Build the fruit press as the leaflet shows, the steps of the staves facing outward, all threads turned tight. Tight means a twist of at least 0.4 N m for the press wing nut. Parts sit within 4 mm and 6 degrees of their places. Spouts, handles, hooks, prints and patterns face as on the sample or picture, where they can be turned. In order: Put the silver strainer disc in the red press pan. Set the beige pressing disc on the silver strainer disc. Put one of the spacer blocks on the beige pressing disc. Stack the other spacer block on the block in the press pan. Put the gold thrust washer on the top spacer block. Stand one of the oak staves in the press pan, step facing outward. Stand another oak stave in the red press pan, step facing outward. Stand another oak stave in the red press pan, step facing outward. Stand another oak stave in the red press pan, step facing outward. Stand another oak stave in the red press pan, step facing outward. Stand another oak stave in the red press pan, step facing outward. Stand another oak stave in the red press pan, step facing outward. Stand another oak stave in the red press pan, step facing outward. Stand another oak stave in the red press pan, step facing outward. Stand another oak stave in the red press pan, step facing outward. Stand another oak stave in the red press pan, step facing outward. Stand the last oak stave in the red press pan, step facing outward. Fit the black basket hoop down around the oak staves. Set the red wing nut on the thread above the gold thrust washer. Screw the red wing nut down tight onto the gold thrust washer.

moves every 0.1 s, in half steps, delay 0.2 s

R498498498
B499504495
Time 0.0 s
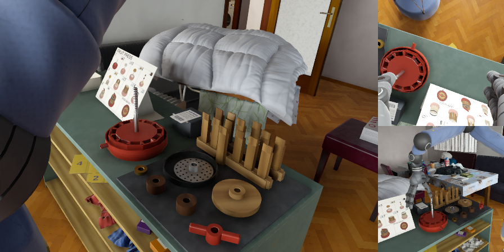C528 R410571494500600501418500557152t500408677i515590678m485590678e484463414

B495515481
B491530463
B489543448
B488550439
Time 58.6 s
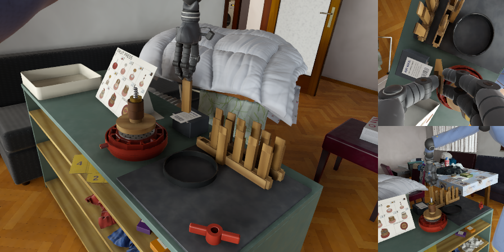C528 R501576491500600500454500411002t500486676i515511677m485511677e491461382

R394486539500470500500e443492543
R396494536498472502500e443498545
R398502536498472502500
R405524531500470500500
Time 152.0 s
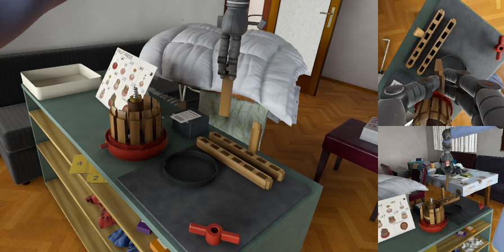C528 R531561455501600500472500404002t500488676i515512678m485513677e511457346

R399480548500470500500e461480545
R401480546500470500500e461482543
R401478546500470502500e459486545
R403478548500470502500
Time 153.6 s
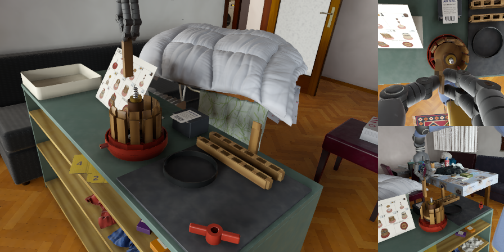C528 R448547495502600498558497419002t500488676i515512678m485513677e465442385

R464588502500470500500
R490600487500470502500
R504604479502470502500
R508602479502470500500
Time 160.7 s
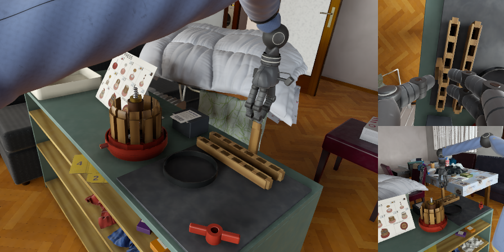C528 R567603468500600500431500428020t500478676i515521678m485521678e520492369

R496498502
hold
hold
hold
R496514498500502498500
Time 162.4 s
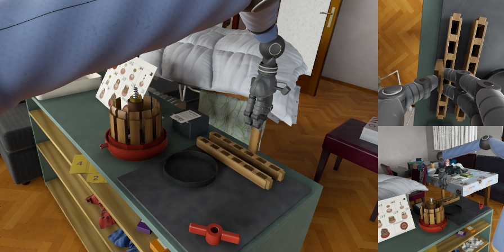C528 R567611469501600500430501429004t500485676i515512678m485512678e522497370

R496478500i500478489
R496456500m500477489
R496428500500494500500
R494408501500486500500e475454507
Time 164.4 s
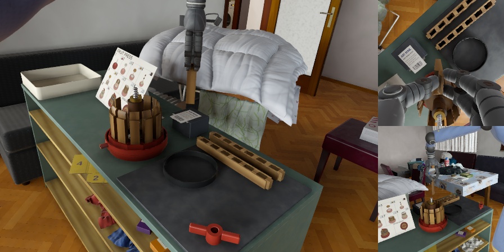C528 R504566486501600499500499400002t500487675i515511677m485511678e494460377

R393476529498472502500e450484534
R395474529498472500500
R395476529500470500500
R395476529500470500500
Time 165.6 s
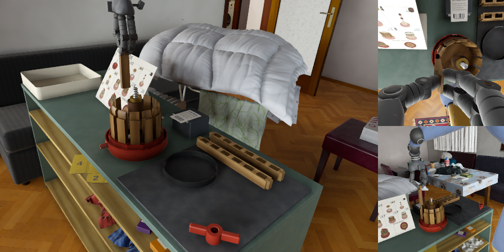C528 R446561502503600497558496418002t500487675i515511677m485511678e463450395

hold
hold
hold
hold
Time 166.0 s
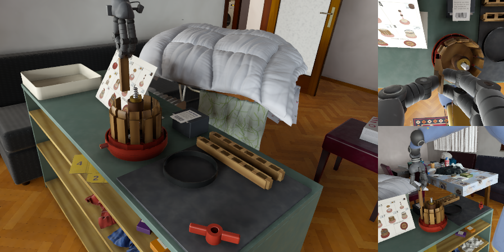C528 R445563501503600497559496419002t500487675i515511677m485511678e464451395

R500498498
R500498498
R500498498
hold
hold
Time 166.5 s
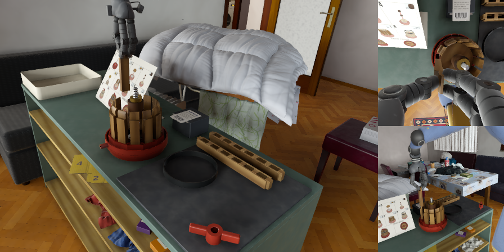C528 R446563501503600497559496419002t500487675i515511677m485511678e464451395

hold
R498502498500498500500
R498510498500496500500
R498524498
R498540498
R498564498
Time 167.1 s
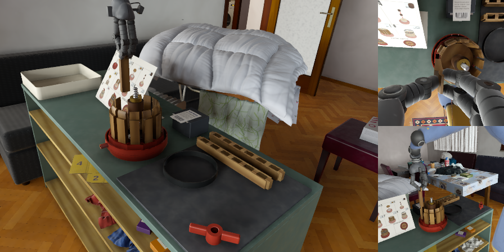C528 R446564501503600497560496420002t500487675i515511677m485511678e464452395

R498586498
R498592498
R498588500
R496568498e513538521
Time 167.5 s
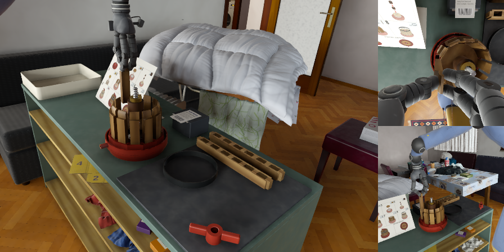C528 R446578501503600497560496420002t500487675i515511677m485511678e468458399

R496546498
R498528498
R498520498
R498518498
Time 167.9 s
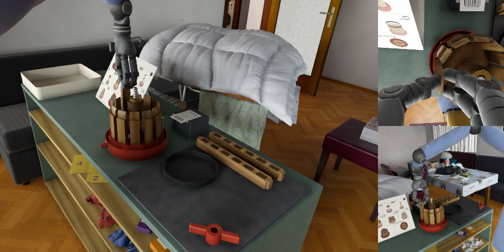C528 R446593501503600497560496420002t500487675i515511677m485511678e471466403

R498514498
R498508498
hold
hold
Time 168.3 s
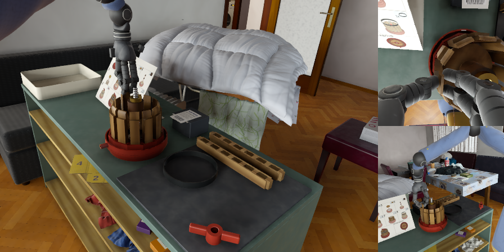C528 R446598501503600497560496420002t500487675i515511677m485511678e473469404

hold
R498516500t500514494i500488495m500488495
R498532500t500499500i500499500m500499500
R498534500t500499500i500501500m500501500
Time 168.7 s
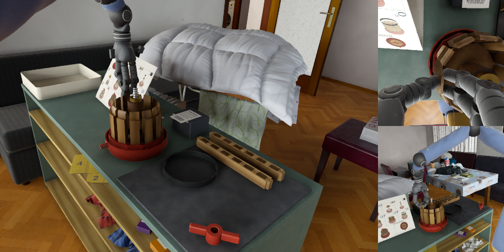C528 R446599501503600498560496420002t500487675i515511677m485511678e473469404

R500522498t500498500i500503500m500503500
R500508498t500498499i500504499m500504499
R498500498t500497500
hold
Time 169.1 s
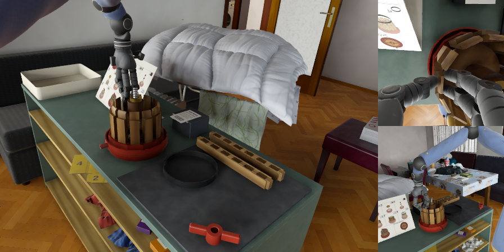C528 R446605501503600497560496420007t500484676i515514678m485514678e474473406

Ri500503501m500503501
R500494498m500503501
R500480498t500499501
R498458500
R498432500t500499500i500501500m500501500
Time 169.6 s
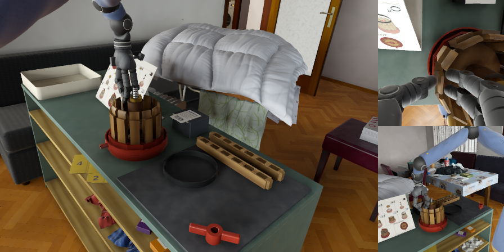C528 R446605501503600497560496420013t500481676i515517678m485517678e474473406

R500410496t500499500
R511400487
R527406473500500502500t500496500i500504500m500504500
R551432454t500488500i500512500m500512500
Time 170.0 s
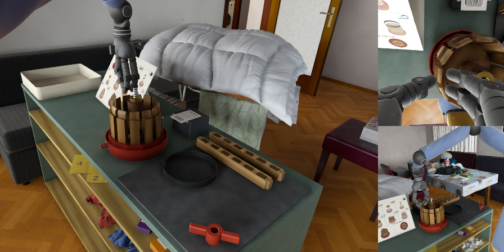C528 R446592501503600498560496420016t500480676i515518678m485519678e472466402

R569464437t500480500i500520500m500520500
R578492430500500500500t500475500i500526500m500525500e557482435
R580508428t500473500i500528500m500528500e561490436
R578518428500500500500t500473500i500528500m500528500e561500438
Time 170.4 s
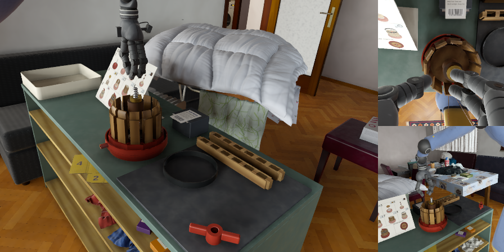C528 R456578492502600498560497420037t500469677i515528678m485529678e478457390

R576522431t500474500i500528500m500528500e561506440
R576524431500500500500t500473500i500525500m500528500e557508441
R576522431t500472499i500527499m500525499e555508439
R574522431500500500500t500474496i500524496m500524495e551510440
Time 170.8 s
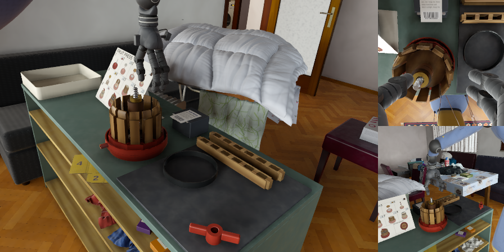C528 R473582477502600499560498420103t500436677i515562679m485562679e492455375

R575522433t500478492i500528489m500527489e549512440
R575528433t500477486i500525485m500526485e548516442
R573536433500500500500t500485489i500518488e546520446
R567548440t500490492e545526454
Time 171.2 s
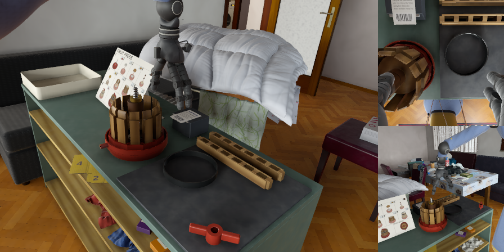C528 R490587462501600500561499420152t500404674i515594675m485594675e503456361

R558562447t500495496e558552461
R544580461500500500500e567578472
R529592472
R513602486
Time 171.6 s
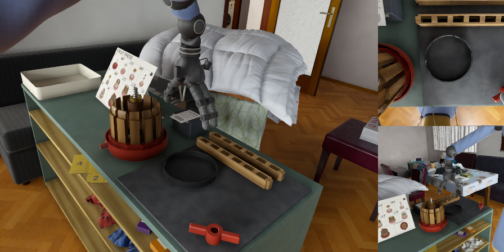C528 R505597449501600500561500420152t500388662i515611664m485612663e514463350

R502602496
R496598500502500500500e542594513
R498588500e541594507
R500572496
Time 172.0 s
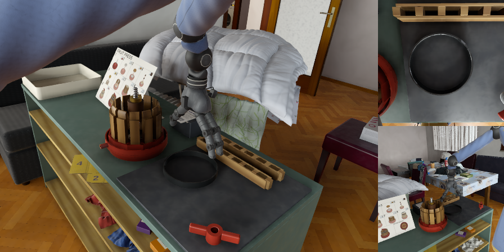C528 R510619445500600500561500420152t500386661i515611664m485612663e523478351

R498544500
R494518501
hold
hold
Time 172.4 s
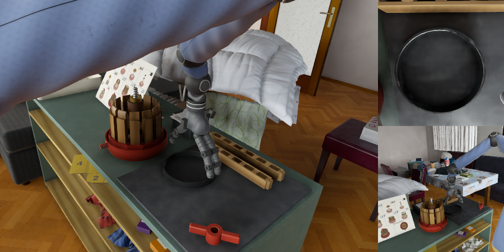C528 R510635445500600501561501420152t500386661i515611664m485612663e528492353

R498498500
hold
hold
hold
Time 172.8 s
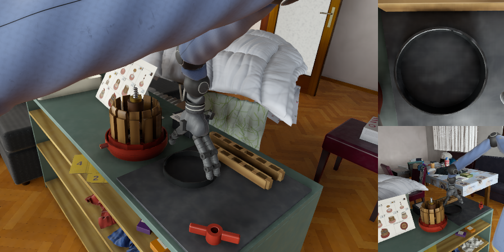C528 R510636445500600501561501420152t500386661i515611664m485612663e529493353

R496496502
hold
hold
hold
R498516500
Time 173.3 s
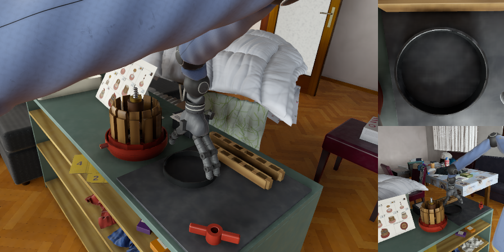C528 R510636446500600501561501420152t500386661i515611664m485612663e528493354

R498534500t500504504i500496504m500496504
R498540500t500505504i500495504m500495504
R498534500t500509507i500491507m500491507
R498518500t500502501i500498501m500498501
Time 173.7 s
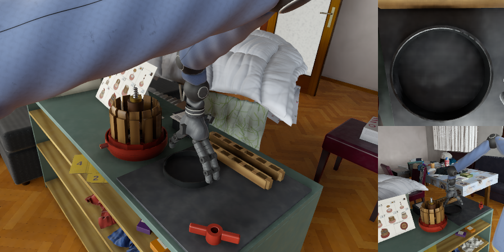C528 R510640446500600501561501420152t500388663i515610665m485611665e529495355

R498506498t500508505i500494503m500494503
Rt500503502i500497502m500496502
R498498500t500503503i500497503m500496503
Rt500503502i500499501m500499501
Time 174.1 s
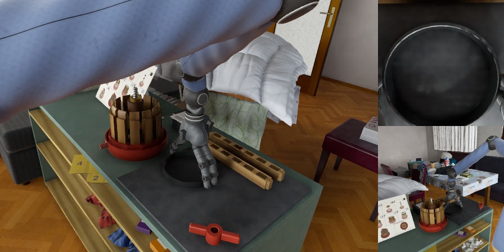C528 R510644446500600501561501420152t500395668i515604669m485604669e530499356

Rt500515507i500489505m500490505
Rt500527510i500480508m500480508
Rt500529511i500478509m500477509
R498496498t500530511i500476509m500475510
R498480498
R498458500
R496424502
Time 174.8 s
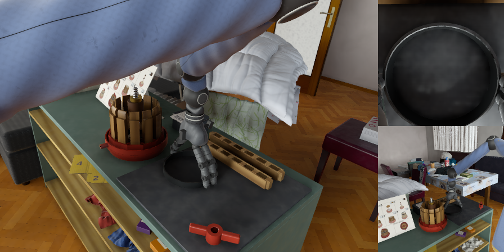C528 R510644446500600501561501420152t500398670i515602670m485602670e530499356

R496398500e486440480
R496384500e481432476
R498382502e479434476
R496382502e479438476
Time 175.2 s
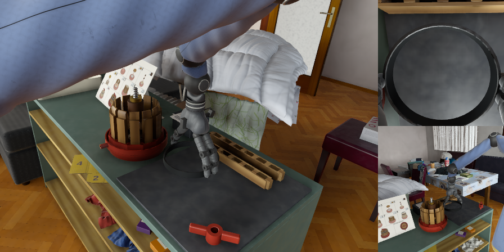C528 R510631445500600501561501420152t500398670i515602671m485602670e528490352

R495384505e476440481
R480388514e471442493
R461396529e465448512
R443412543e462458533
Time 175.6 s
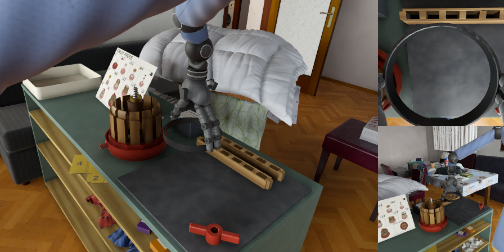C528 R509607446500600501561501420152t500398670i515602671m485602670e523475346

R428428555e459470549
R421444562e459478559
R415456562e457484563
R411464563e456488568
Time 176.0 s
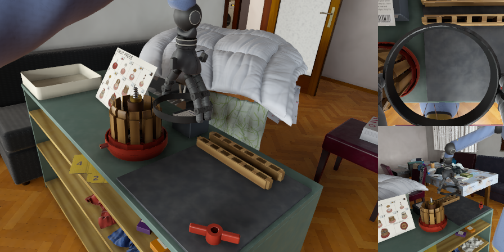C528 R499588454500600501560501420152t500398670i515602671m485602670e515465351

R411468565e454492568
R409470567e452496570
R409478567e450502572
R411498565e454512574
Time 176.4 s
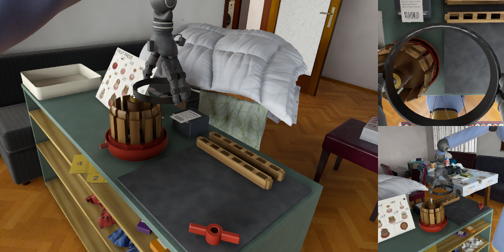C528 R481581467500600501560500420152t500398670i515602671m485602670e505461365

R416522560e461526575
R439552545e479540563
R465574526e498550549
R485568510e510546531
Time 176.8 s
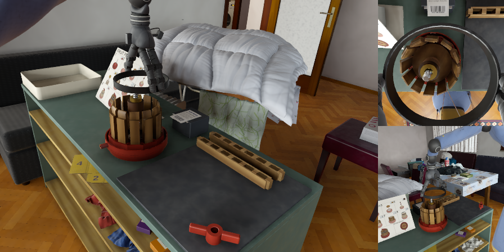C528 R462581481500600500560500420152t500398670i515602671m485602670e495463380

R494546501e512534517
R498518498e509518505
Re504510502
hold
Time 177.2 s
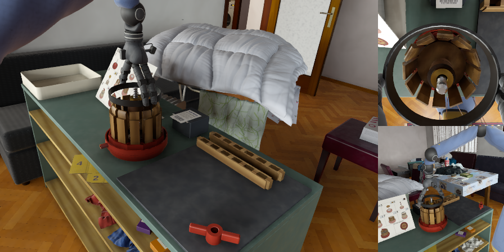C528 R458595485500600501560500420152t500398670i515602671m485602670e494471388

hold
R500502500500500502500
R500508500
R500514498500500502500
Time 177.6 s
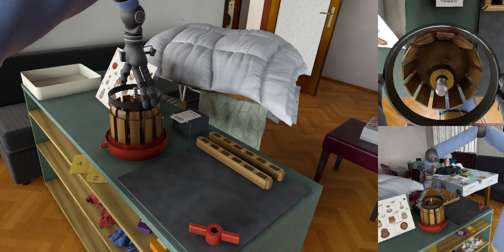C528 R458596485500600501561501420152t500398670i515602671m485602670e495472388

R498514498t500528510i500476509m500475509
R498516500
R496518500
R496520500
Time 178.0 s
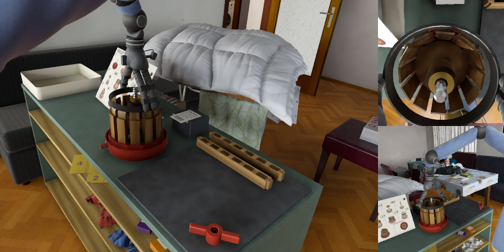C528 R458599485498600501561502420152t500398670i515602671m485602670e497475388

R498522498t500522509i500483507m500482507
R498522500t500507504i500494503m500494503
R498518500t500499499i500501499m500501499
R496508500t500498498i500502498m500502498
